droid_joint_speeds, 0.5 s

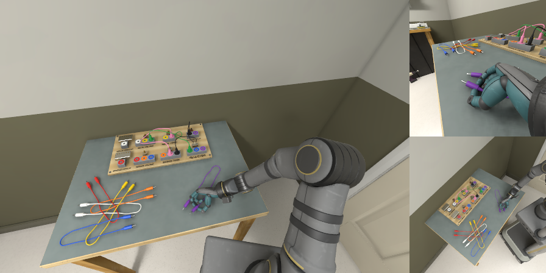R joints 15 37 30 131 68 44 -94, 267 242 -1, -64 38 -67, 51 86 0, 4, tips 15 26 91, 15 50 92, 5 36 63. Torso joints 540. Base. Camera 20 170 654, 69 10 -71, 15 -99 0

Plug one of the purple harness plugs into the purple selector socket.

[0.00, 0.00, 0.00, 0.00, 0.00, 0.00, 0.00, 0.96, 0.001, 0.005, 0.000, 0.002, -0.007, -0.002, 0.000, 0.000, 0.000, 0.000, 0.000, 0.000, 0.000]
